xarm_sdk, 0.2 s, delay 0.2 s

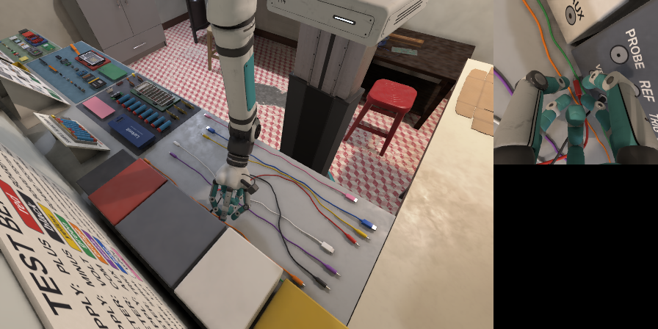R 571 126 44, 60 26 -76, 36 -93 -3, 27, tips 0 -28 147, 28 -9 147, 9 12 146, 12 -17 93, -15 -5 146. Base. Camera 717 393 669, -40 -44 -80, -72 70 -3
arm.set_servo_cartesian([571.3, 126.4, 44.4, -177.7, -40.8, 19.6])
arm.set_gripper_position(146)
arm.move_thumb(0.0, -28.1, 146.8)
arm.move_index(27.8, -8.9, 147.0)
arm.move_middle(9.4, 12.5, 146.3)
arm.move_ring(12.3, -17.1, 93.2)
arm.move_little(-15.0, -4.8, 146.4)
base.move(0.0, 0.0, 0.0)

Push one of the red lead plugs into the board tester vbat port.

arm.set_servo_cartesian([572.7, 127.1, 42.3, -185.7, -41.5, 32.5])
arm.set_gripper_position(148)
arm.move_thumb(0.0, -28.9, 147.0)
arm.move_index(28.1, -9.0, 147.4)
arm.move_middle(9.6, 12.7, 146.5)
arm.move_ring(12.3, -17.3, 93.2)
arm.move_little(-15.1, -4.7, 146.4)
